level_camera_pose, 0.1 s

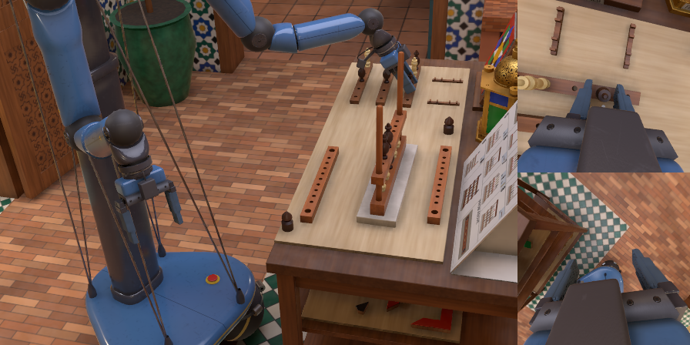R -296 923 1202, 16 96 -25, -84 0 -54, 94. L 359 995 1894, 51 85 -15, -29 0 -96, 39. Base. Camera 1890, -5 55 83, 100 8 0
R426731551516596475416500446094 L590749723551585485471500404039 B500500500

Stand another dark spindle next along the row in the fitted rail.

L590749723551585485471500404000
